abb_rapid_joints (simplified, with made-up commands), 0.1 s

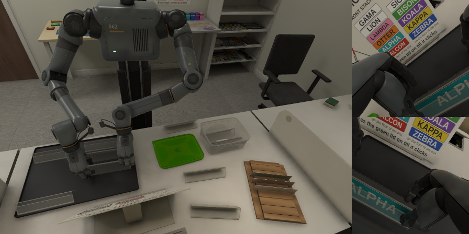R joints 7 36 -29 99 34 -64 31, 509 -216 37, -29 18 -94, 96 8 -28, 26, tips 17 25 124, 25 64 125, 6 70 125, -13 41 66. L joints 49 21 -86 91 14 -76 99, 512 -63 69, -3 0 -100, -100 -9 3, 60, tips 17 15 121, 25 -61 125, 6 -62 125, -14 -62 121. Torso joints 728. Base. Camera 1032 29 814, -71 18 -68, 18 98 7
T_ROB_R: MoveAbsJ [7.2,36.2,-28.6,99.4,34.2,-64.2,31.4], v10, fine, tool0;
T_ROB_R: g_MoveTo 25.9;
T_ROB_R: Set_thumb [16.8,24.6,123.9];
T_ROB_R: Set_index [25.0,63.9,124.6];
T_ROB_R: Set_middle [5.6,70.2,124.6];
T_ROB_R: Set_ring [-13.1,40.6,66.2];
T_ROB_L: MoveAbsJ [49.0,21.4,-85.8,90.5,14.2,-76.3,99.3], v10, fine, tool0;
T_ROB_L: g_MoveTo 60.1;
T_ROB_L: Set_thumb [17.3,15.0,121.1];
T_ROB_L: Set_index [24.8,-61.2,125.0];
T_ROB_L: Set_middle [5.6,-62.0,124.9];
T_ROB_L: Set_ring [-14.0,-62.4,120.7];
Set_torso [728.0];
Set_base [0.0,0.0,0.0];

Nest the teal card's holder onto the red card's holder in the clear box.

T_ROB_R: MoveAbsJ [8.1,36.1,-28.6,98.5,35.4,-65.1,31.1], v40, fine, tool0;
T_ROB_R: g_MoveTo 10.0;
T_ROB_R: Set_thumb [17.8,31.8,121.9];
T_ROB_R: Set_index [25.0,59.9,123.6];
T_ROB_R: Set_middle [5.6,66.2,123.5];
T_ROB_R: Set_ring [-13.1,40.6,63.4];
T_ROB_L: MoveAbsJ [49.0,21.4,-85.8,90.4,14.3,-76.3,99.3], v10, fine, tool0;
T_ROB_L: Set_thumb [17.4,15.4,121.4];
T_ROB_L: Set_index [25.2,-61.9,124.8];
T_ROB_L: Set_middle [5.6,-61.8,124.8];
T_ROB_L: Set_ring [-14.3,-62.7,120.8];
